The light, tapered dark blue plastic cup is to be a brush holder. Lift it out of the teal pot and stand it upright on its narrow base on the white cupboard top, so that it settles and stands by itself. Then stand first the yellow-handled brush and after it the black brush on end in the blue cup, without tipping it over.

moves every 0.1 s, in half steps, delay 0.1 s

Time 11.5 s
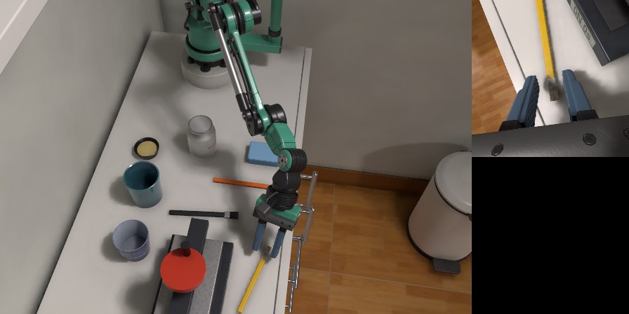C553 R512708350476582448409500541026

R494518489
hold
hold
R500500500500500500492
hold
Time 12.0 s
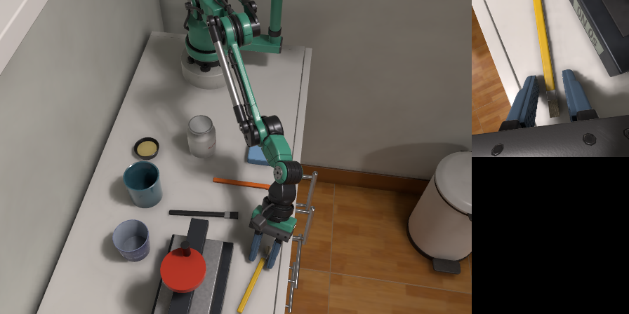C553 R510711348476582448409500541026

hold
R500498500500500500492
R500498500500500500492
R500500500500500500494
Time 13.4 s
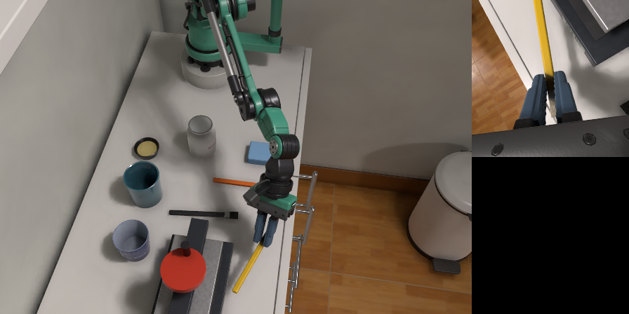C553 R511693352485585450416515553009

R483400538505552444500
R472414530505554444500
R461434520504554448500
R453448512504554450500
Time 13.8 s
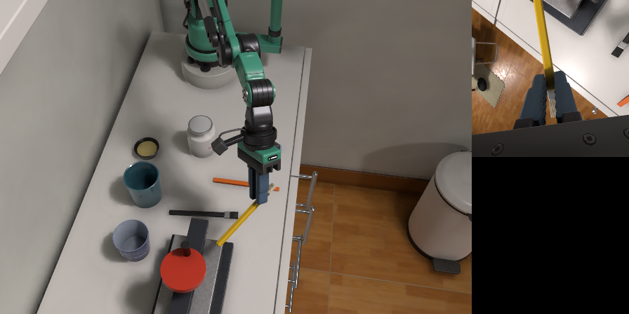C553 R506670361505589455458543580009

R442462506506558452500
R434474499504558452500
R427486493502560453500
R422496488503558454500
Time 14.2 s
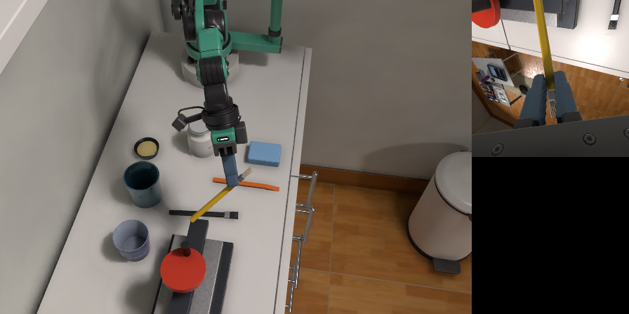C553 R494663361518587453510546588009

R415506483503558454500
R406512481501560455500
R404516479501560455500
R401518476500558453500
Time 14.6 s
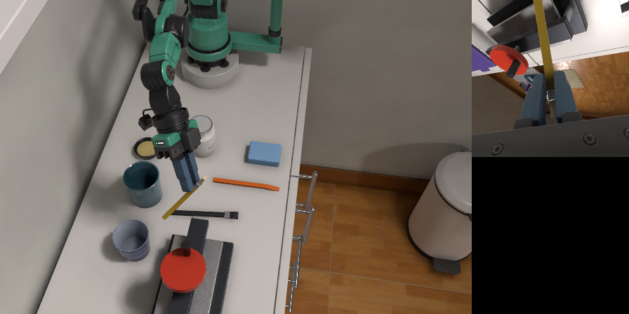C553 R479663358524581447554535577009

R403516475498556453500
R407514476497552456500
R425512483497540464500
R447510489497528474500
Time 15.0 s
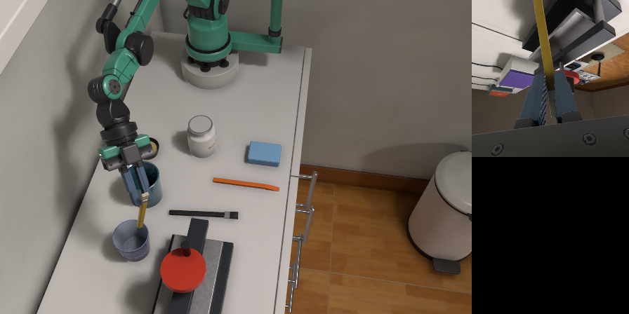C553 R457667353526571435589508545009

R472506494497516486500
hold
hold
R500500500
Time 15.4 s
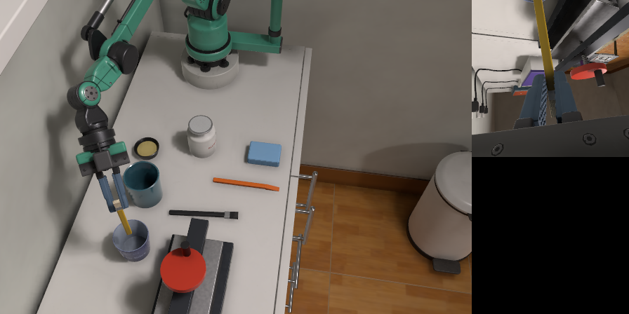C553 R451668352526568431593500536009

R500504500
R501524496
R504550491
R504566489
R504570489
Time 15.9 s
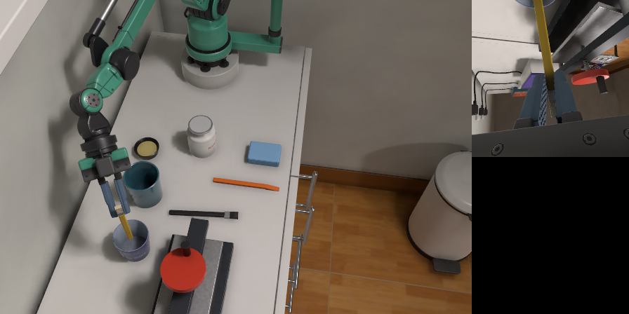C553 R452673351526568431593501536009

R504556489502498500500
R503538493
R502520498
hold
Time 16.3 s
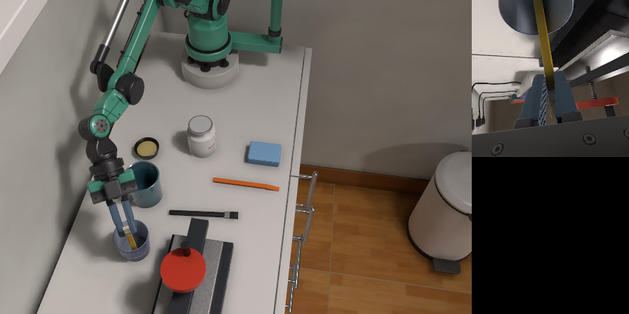C553 R452685349527568432593500537009

hold
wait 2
R500500498500500500510
hold
R500500500
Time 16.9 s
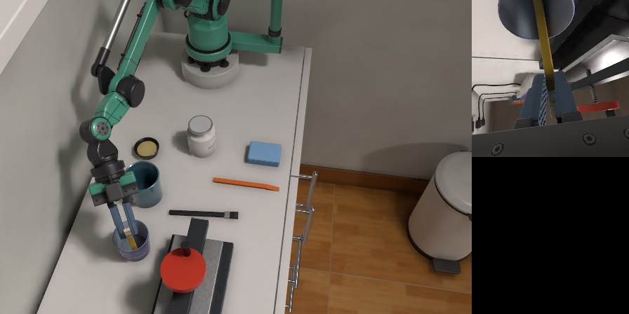C553 R453686348527569432593500537009

hold
hold
hold
R499498504
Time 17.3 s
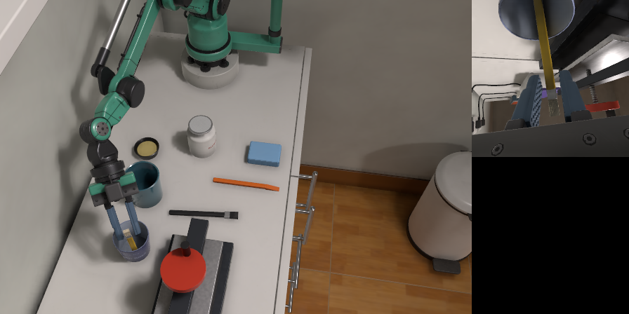C553 R453686349527569432593500537019

R490490522
R487480544502498502500
R504484558513486512500
R530496563525472523500
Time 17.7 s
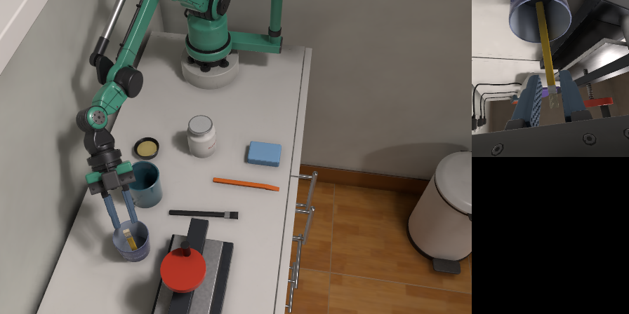C553 R451683355527570434592501538019

R551512549533460532500
R564524532538456535507
R568528523538456537500
R568528521537456539500
